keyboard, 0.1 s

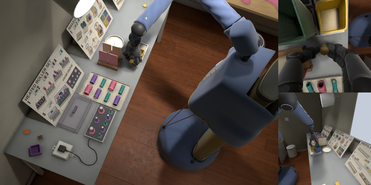R 114 1633 1077, 0 100 0, 83 0 -55, 21, tips 0 -25 176, 15 17 178, -15 19 178. Base. Camera 1680, 9 89 45, 99 -10 0

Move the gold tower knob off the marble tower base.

> a1 r2 s9 q4 x15
